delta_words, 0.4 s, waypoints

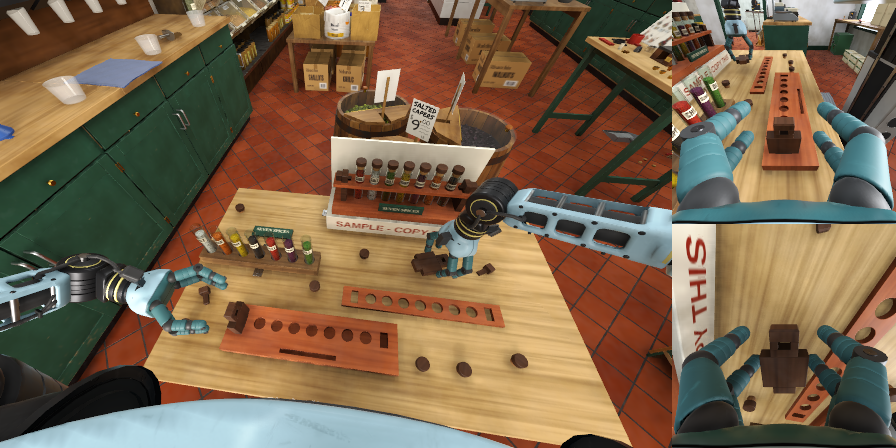R 267 536 297, -6 100 1, 20 2 -98, 70, tips 19 -43 131, 19 43 131, -19 34 132, -19 -34 132. L -244 460 160, 95 28 -12, -13 0 -99, 69, tips 19 42 131, 19 -43 131, -19 -43 131, -19 43 131. Base. Head 7 52. Camera 588, 0 79 61, 100 0 0

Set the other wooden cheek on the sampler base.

R left 26 up 22 near 28 tipnear 5 cw 35 tipleft 12 open 1i500500500m500488498r500513498 L right 0 close 1t500500500i500501500m500500501r500500500 B500500500
